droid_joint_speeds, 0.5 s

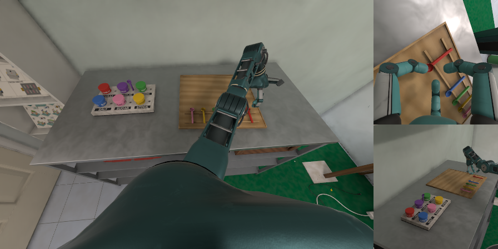R joints 40 71 40 -32 -97 -165, 445 -424 57, -46 9 -88, -26 94 23, 36, tips 0 -26 136, 22 13 136, -23 13 136. Torso joints 475. Base. Camera 98 -15 540, 53 -11 -84, -21 -98 0

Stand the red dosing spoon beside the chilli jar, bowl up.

[0.02, -0.11, 0.09, 0.01, 0.00, -0.02, 0.76, 0.000, 0.000, 0.000, 0.000, 0.000, 0.000, 0.000, 0.000, 0.000, 0.000, 0.000, 0.000, 0.000]
